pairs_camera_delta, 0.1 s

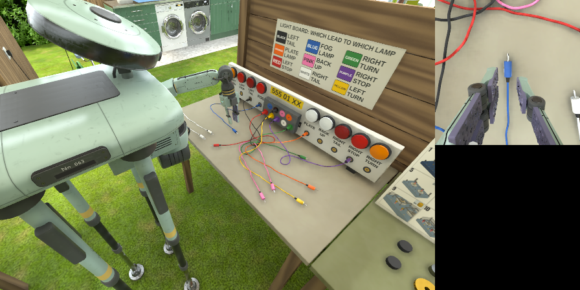R 83 -136 1118, 19 80 58, -85 42 -31, 24. Base. Camera 1559, -1 -73 -68

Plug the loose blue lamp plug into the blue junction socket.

position x=+0 y=+3 z=+3 rotation rx=-0.5 ry=+0.0 rz=+0.2
